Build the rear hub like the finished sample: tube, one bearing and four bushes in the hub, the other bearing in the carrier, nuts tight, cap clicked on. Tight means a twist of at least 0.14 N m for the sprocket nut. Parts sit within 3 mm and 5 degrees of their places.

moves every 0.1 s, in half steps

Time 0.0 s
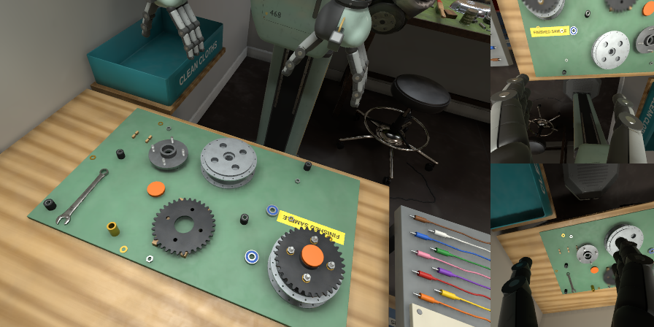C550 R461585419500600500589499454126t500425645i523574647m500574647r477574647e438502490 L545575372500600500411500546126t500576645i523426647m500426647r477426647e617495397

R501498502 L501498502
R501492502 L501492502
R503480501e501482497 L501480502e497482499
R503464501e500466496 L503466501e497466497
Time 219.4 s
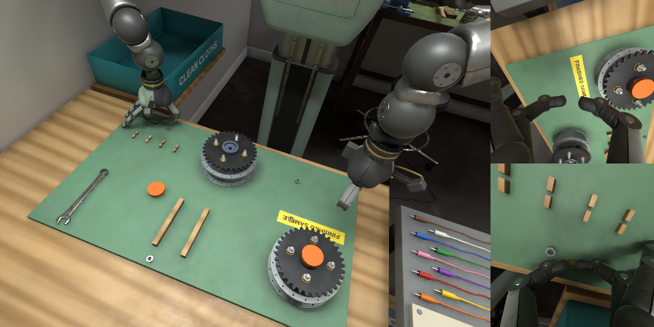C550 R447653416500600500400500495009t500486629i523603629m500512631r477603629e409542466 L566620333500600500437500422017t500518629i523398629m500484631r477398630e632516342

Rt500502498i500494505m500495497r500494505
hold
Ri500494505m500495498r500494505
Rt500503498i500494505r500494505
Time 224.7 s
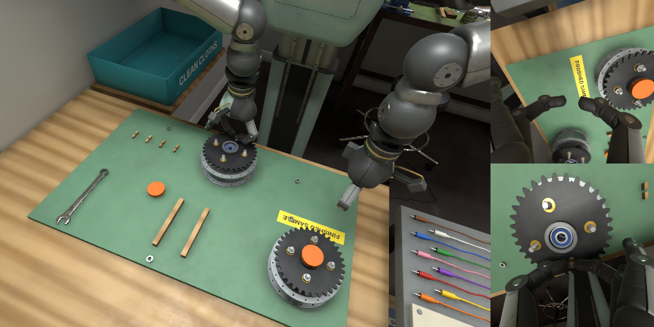C550 R505633386500600500422500562009t500485629i523582643m500512631r477583643e441529396 L566620333500600500437500422017t500518629i523398629m500484631r477398630e632516342

R501512502
hold
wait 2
Rt500501499m500497498
Rt500501500m500499500
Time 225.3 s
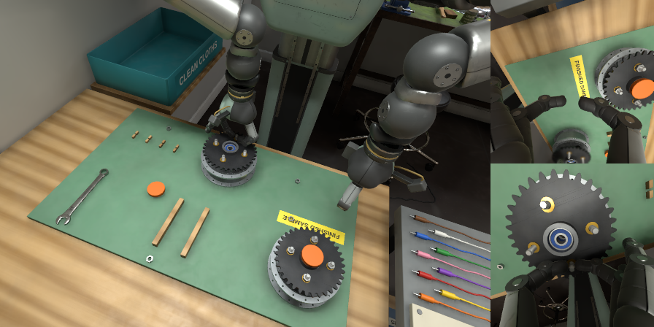C550 R505635386500600500422500562009t500485629i523582643m500512631r477583643e441531396 L566620332500600500437500422017t500518629i523398629m500484631r477398630e632516342

Rt500499500m500501500
hold
Rt500498500m500502500
R499498503t500498500i500509495m500504500r500509495
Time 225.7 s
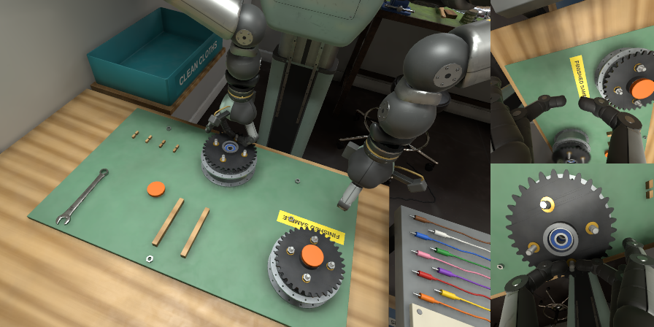C550 R505635386500600500422500562011t500484629i523582643m500512631r477583643e441531396 L566620332500600500437500422017t500518629i523398629m500484631r477398630e632516342

Ri500513492m500503500r500514491
Ri500512492r500515490
R501496502i500509493r500511492
R501482502i500508493r500507494
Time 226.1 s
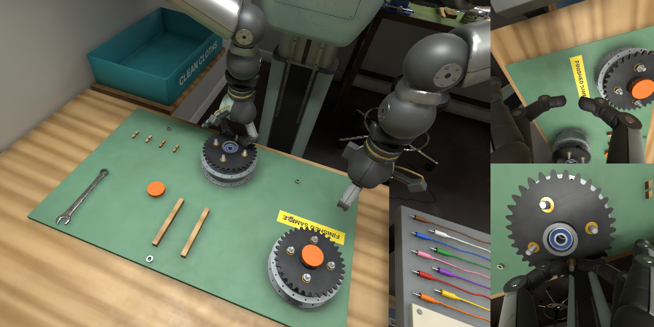C550 R505635386500600500422500562015t500483629i523596635m500515631r477598633e441530396 L566620332500600500437500422017t500518629i523398629m500484631r477398630e632516342

R495470504i500507494
R472464516500502500500r500502498
R445468529500504500500t500499500m500501500r500502499
R421488538500506500500e433488573
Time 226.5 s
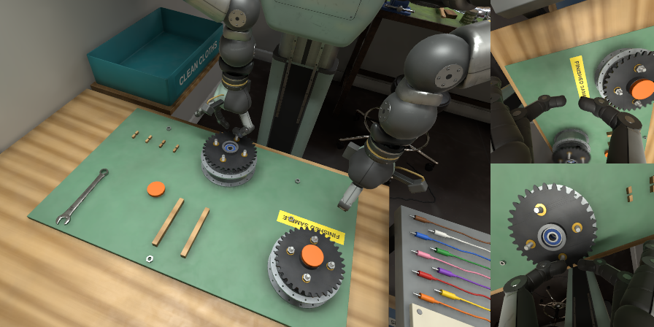C550 R499628389500600500423500564015t500483629i523602629m500515631r477602629e435526402 L567620332500600500437500422017t500518629i523398629m500484631r477398630e632516342

R410510544500508500500e429502583
R405520546500508500500
R404522549500508500500
R407522547501508502500
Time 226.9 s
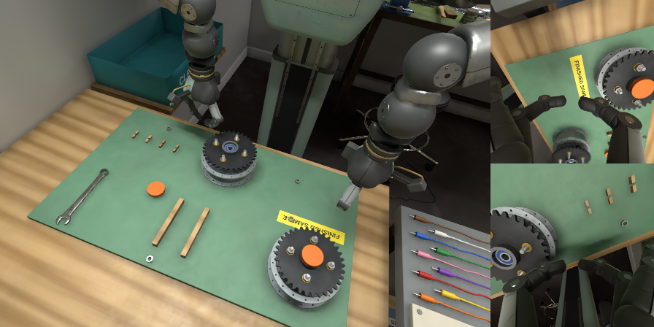C550 R479632398501600500427501568016t500482629i523602629m500516631r477603629e419528423 L566620332500600500437500422017t500518629i523398629m500484631r477398630e632516342

R407520547501508502500
R409522546500508500500
R413528545500508500500
R433542532499506503500
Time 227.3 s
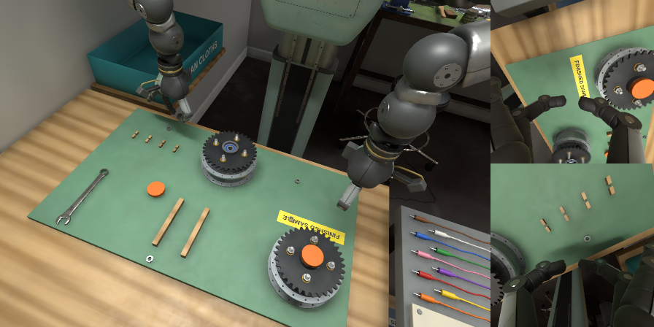C550 R460637408501600500431501572016t500482629i523602629m500516631r477603629e410534451 L566620333500600500437500422017t500518629i523398629m500484631r477398630e632516342

R459552520499504503500e495536545
R480548510e498536519
R495536503e501528502
R503518501e498514496
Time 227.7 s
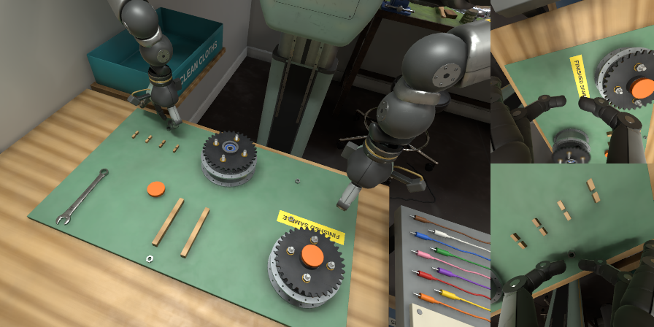C550 R454647411500600500432500573016t500482629i523602629m500516631r477603629e409540457 L566620333500600500437500422017t500518629i523398629m500484631r477398630e632516342

R503504501
hold
hold
hold
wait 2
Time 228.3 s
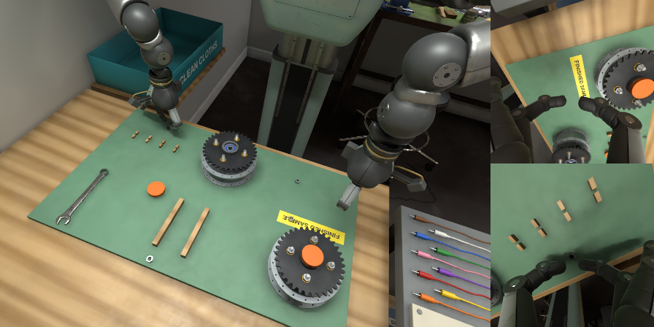C550 R454648411500600500432500573016t500482629i523602629m500516631r477603629e409541457 L566620333500600500437500422017t500518629i523398629m500484631r477398630e632516342

R503498501
R504498500
hold
hold
hold
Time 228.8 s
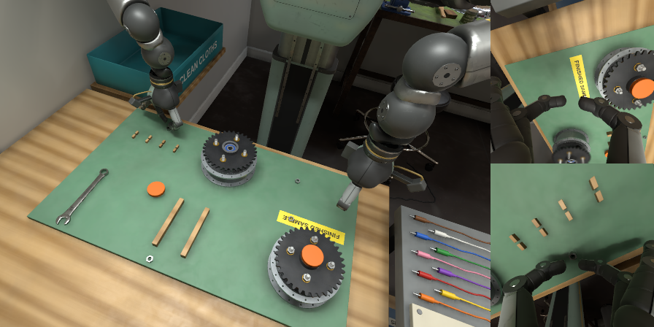C550 R454648411500600500432500573016t500482629i523602629m500516631r477603629e409541456 L566620333500600500437500422017t500518629i523398629m500484631r477398630e632516342

R501502502500488500500
R501506502500476500500
R501512502500464500500
R501516502500458500500
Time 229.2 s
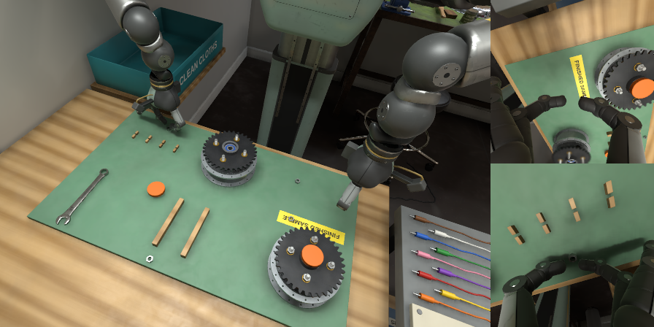C550 R454650411500600500418500558016t500482629i523602629m500516631r477603629e409542456 L566620333500600500437500422017t500518629i523398629m500484631r477398630e632516342

R501520502500472500500
R501520502500488500500t500502500m500498500
Rt500505500m500495500
R501502502t500505500m500495500
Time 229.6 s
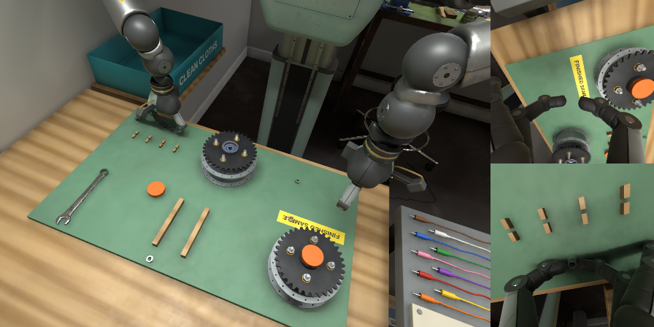C550 R454653411500600500413500550011t500484629i523602629m500514631r477603629e410543455 L566620333500600500437500422017t500518629i523398629m500484631r477398630e632516342

Rt500504500m500495500
Rt500499500m500499500
Rt500500499i500498502m500496498r500498501
Rt500502498i500494505m500495497r500495504
Rt500503498m500494497r500494505
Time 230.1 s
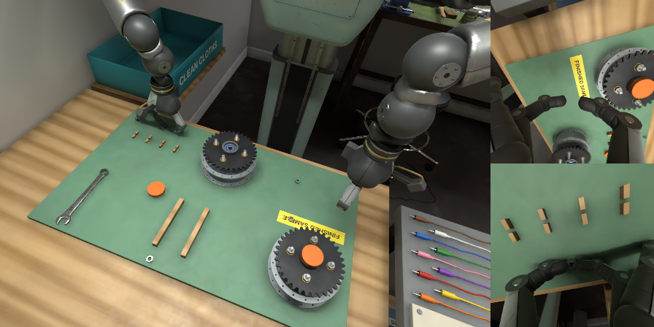C550 R454653411500600500413500550009t500485629i523601631m500512630r477600631e410543455 L566620333500600500437500422017t500518629i523398629m500484631r477398630e632516342

Ri500494505m500495498r500494505
Ri500494505r500494505
Rt500503499i500494505r500494505
R503500501i500494505r500494505
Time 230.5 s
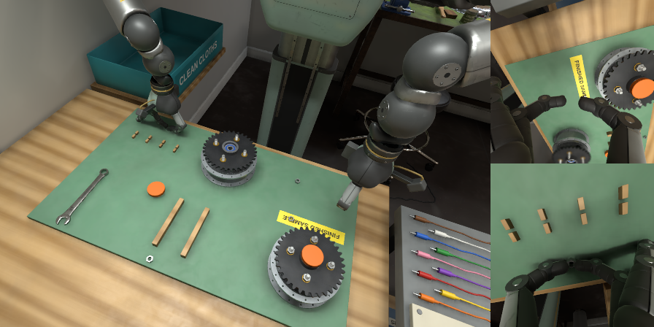C550 R454653411499600500413499550007t500486628i523597634m500511630r477597634e410543454 L566620333500600500437500422017t500518629i523398629m500484631r477398630e632516342

R503496501
R503488501
R503476501
R504464500499504498500
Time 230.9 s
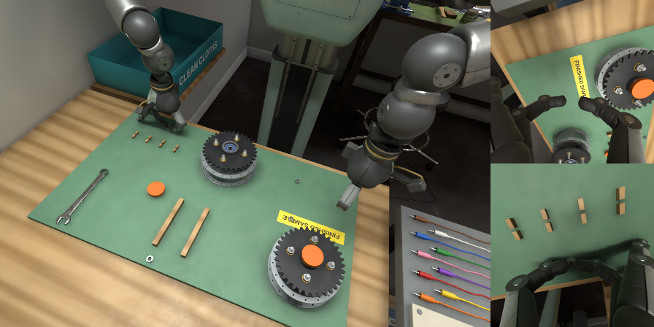C550 R454651411500600500413499550007t500486628i523592638m500511630r477592638e409542455 L566620332500600500437500422017t500518629i523398629m500484631r477398630e632516342

R517456489499516498500
R537454475500530500500
R554456460500546500500e513480421
R567462450500558500500
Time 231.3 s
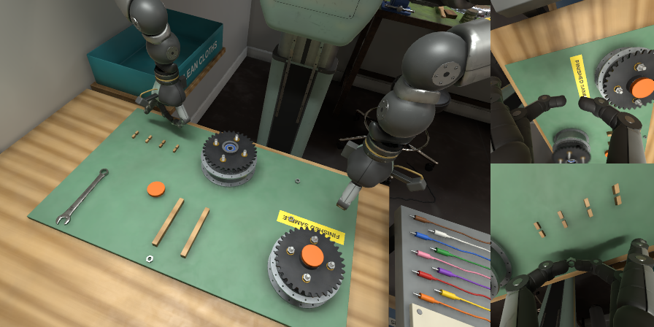C550 R461641406500600500426501567007t500486628i523592638m500511630r477592638e410539448 L566620333500600500437500422017t500518629i523398629m500484631r477398630e632516342

R569466446501562502500
R570468448502562499500
R571466450502564499500e541480402
R569466451500562500500e550458402
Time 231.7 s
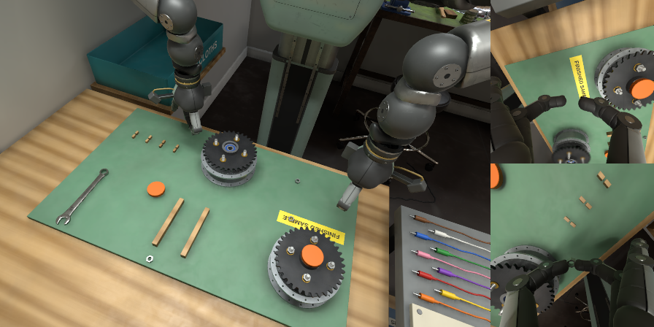C550 R476634394500600500464500593007t500486628i523592638m500511630r477592638e417535426 L566620332500600500437500422017t500518629i523398629m500484631r477398630e632516342

R569466449500562500500e551462413
R565470451500560500500e551476426
R552476461500548500500e545474442
R540482472500536500500e539468457
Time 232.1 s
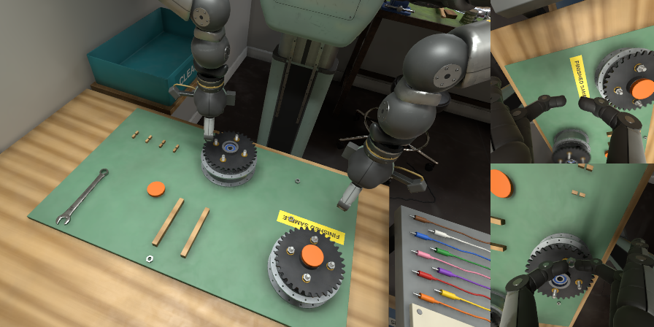C550 R489628383500600500505500600007t500486628i523592638m500511630r477592638e428528409 L566620332500600500437500422017t500518629i523398629m500484631r477398630e632516342

R522496485500520500500e524482475
R508508498500508500500
R502506499
hold
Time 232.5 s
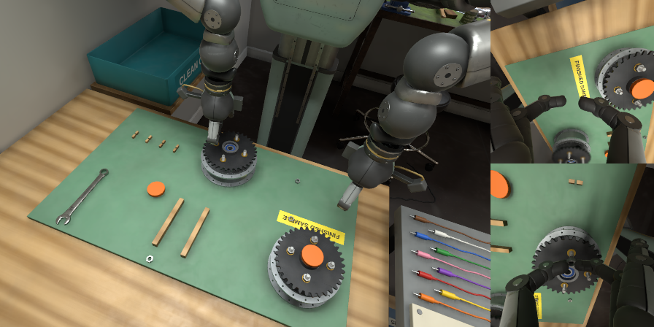C550 R492628381500600500515500599007t500486628i523592638m500511630r477592638e432526406 L566620333500600500437500422017t500518629i523398629m500484631r477398630e632516342

R499500503
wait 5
R499498503
hold
hold
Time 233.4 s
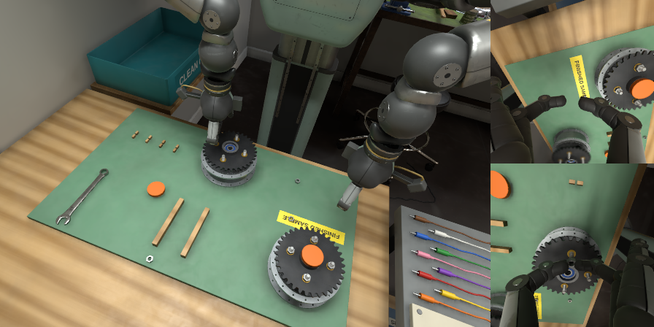C550 R492629381500600500515500599007t500486628i523592638m500511630r477592638e432526406 L566620332500600500437500422017t500518629i523398629m500484631r477398630e632516342

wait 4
R499504503
R499508503
R499508503
R502508504
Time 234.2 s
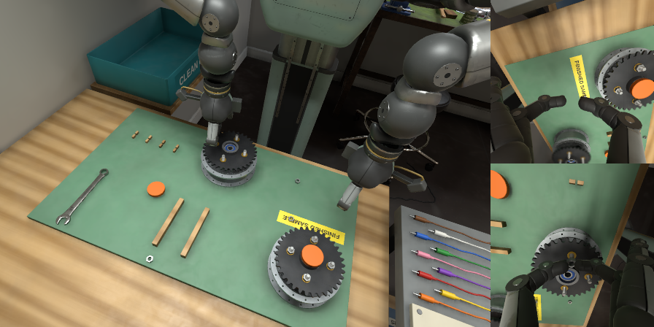C550 R491630381500600500515500599007t500486628i523592638m500511630r477592638e431527406 L566620332500600500437500422017t500518629i523398629m500484631r477398630e632516342

R502508504
R501508502
R501510502
R499510503
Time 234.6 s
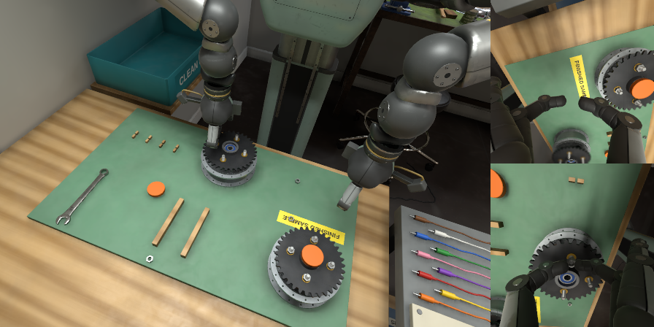C550 R492632381500600500515500599007t500486628i523592638m500511630r477592638e432528405 L566620332500600500437500422017t500518629i523398629m500484631r477398630e632516342

R499506503
hold
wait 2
Rt500502499m500498499
R501496502t500501500m500499500
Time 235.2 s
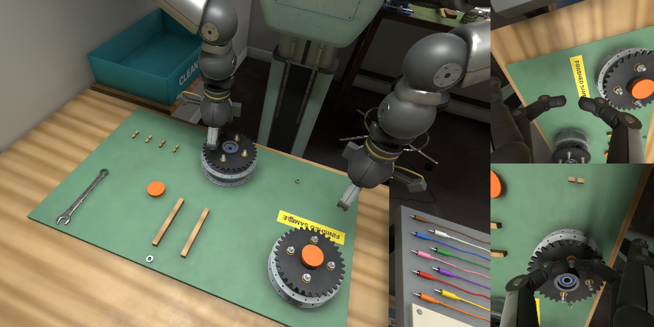C550 R491633381500600500515500599007t500486629i523592638m500511630r477592638e432529405 L566620332500600500437500422017t500518629i523398629m500484631r477398630e632516342

Rt500499500m500501500
hold
Rt500498500m500502500
Rt500497500i500505496m500504500r500505496
Rt500498500r500506496
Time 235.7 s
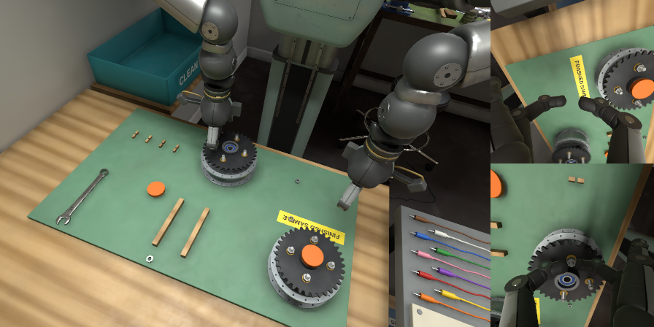C550 R492633381500600500515500599011t500484629i523592638m500513630r477592638e432529405 L566620332500600500437500422017t500518629i523398629m500484631r477398630e632516342

Ri500508494r500508494
R501496502i500507494r500507494 L500500504
R499486503i500507494r500506495 L495506513
R493474503i500507494 L490516525
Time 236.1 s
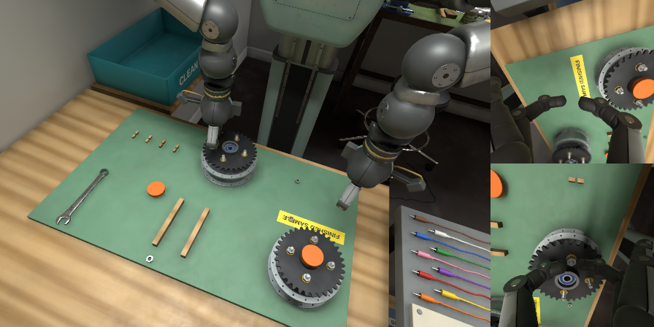C550 R492632381500600500515500599014t500483628i523597634m500515630r477600631e432528405 L566620333500600500437500422017t500518629i523398629m500484631r477398630e632517342

R464468504r500502498 L481530547500498500500
R433472504t500499500i500504496m500501500 L472544567
R409480504e448486576 L466550577e450528480
R398486505m500501500r500503497e451490582 L465554579500498500500e441532480
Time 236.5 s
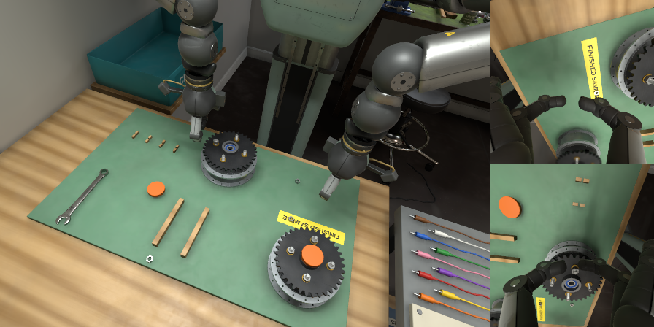C550 R479626382500600500515500599015t500483628i523602630m500516630r477600632e423525417 L561629346500600500438500421017t500518629i523398629m500484631r477398630e624522338

R398488505e457496581 L467554578e438538481
R402490505e463500576 L471554577e436544487
R402488505e469502573 L473550569
R402488505e475500568 L477544558
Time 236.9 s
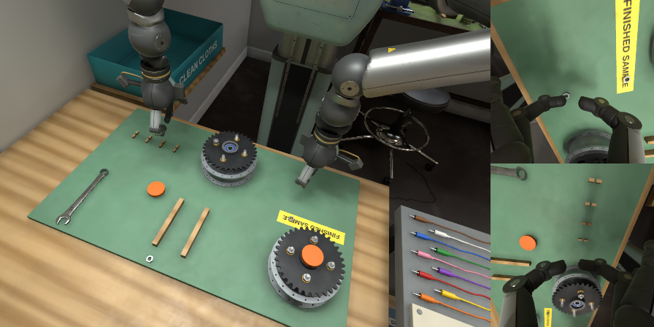C550 R457624383501600500515500599016t500482628i523602629m500516631r477600631e415524435 L553641362500600500439500421017t500518629i523398629m500484631r477398630e610531336

R402488503 L487536537500498500500
R402488503 L497528517
R406488503 L502514504
R411488503
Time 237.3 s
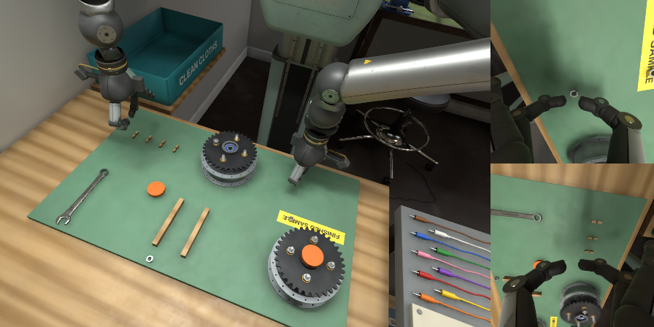C550 R435622384501600500515499599016t500482628i523602629m500516631r477600631e411525447 L551647367500600500440500420017t500518629i523398629m500484631r477398630e604536335

R435490503
R459492502
R483494502
R498496501498502501500
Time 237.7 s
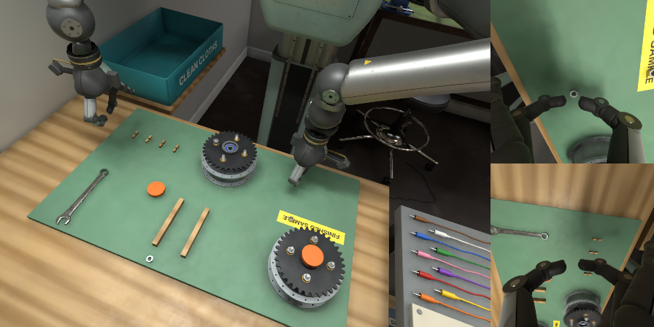C550 R424621384501600501515499599016t500482628i523602629m500516631r477600631e411526451 L551647367500600500440500420017t500518629i523398629m500484631r477398630e605536335

hold
hold
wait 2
L502500499
R504498500
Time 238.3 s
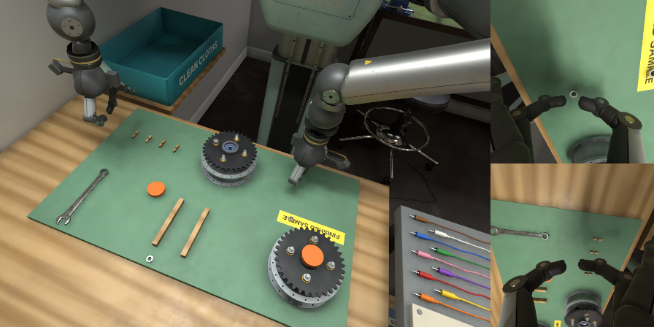C550 R425621384501600500516500599016t500482628i523602629m500516631r477600631e411526452 L551647366500600500440500420017t500518629i523398629m500484631r477398630e605536335

hold
L501498502
hold
hold
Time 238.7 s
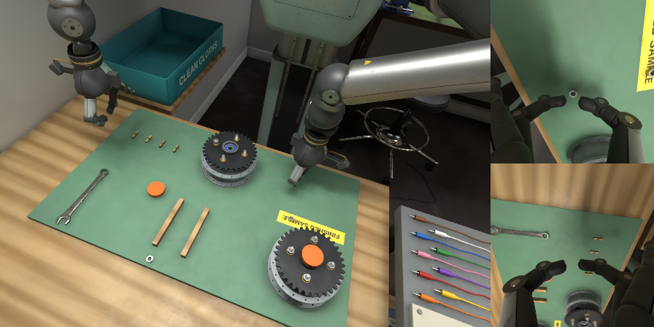C550 R425621384501600500516500599016t500482628i523602629m500516631r477600631e411526451 L551647366500600500440500420017t500518629i523398629m500484631r477398630e605536335

L501504502500496500500
L500510500500490500500
L500518500498488501500
L501522502499488503500
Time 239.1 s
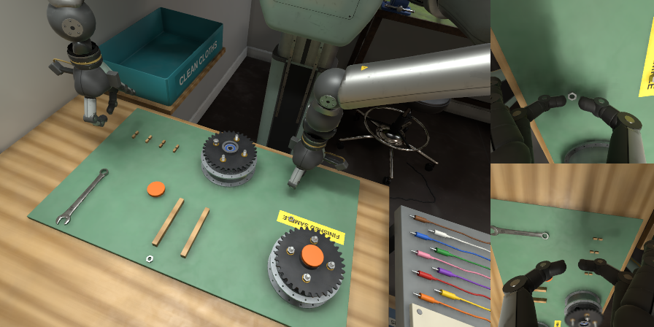C550 R425621384501600500516500599016t500482628i523602629m500516631r477600631e411526451 L551650366500600500445500416017t500518629i523398629m500484631r477398630e604538335

L502518504
L501512502500498500500
L500506500
L503502501
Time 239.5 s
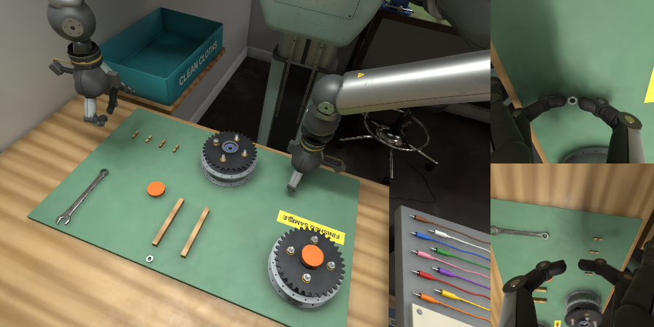C550 R425621384501600500516500599016t500482628i523602629m500516631r477600631e411526451 L550653366500600500447500415017t500518629i523398629m500484631r477398630e604541335

hold
Lt500498500m500502500
Lt500495500m500505500
hold
Lt500496500m500505500
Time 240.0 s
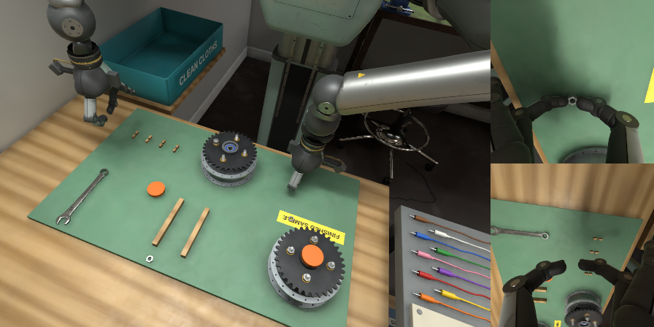C550 R425621384501600500516500599016t500482628i523602629m500516631r477600631e411526451 L551653366500600500447500415010t500514629i523398629m500487631r477398630e604541335

Lt500501500m500501500
Lt500500499i500502502m500504498r500502502
Lt500499498i500504504m500505497r500506505
Lt500497498i500506505
Lt500497499i500506505r500506505
